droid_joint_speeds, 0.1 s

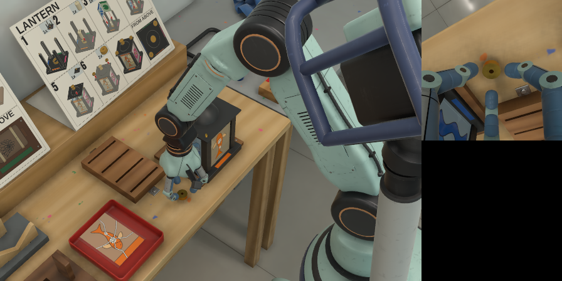R joints 10 22 121 4 28 -29, 383 -69 40, 0 0 -100, 96 28 0, 38, tips 0 -27 147, 23 13 146, -23 13 146. Torso joints 235. Base. Camera 59 656 1099, 22 -63 -74, -94 -33 0

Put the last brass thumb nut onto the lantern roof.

[0.00, 0.00, 0.00, 0.00, 0.00, 0.00, 0.73, 0.000, 0.000, 0.000, 0.000, 0.000, 0.000, 0.000, 0.000, 0.000, 0.000, 0.000, 0.000, 0.00]
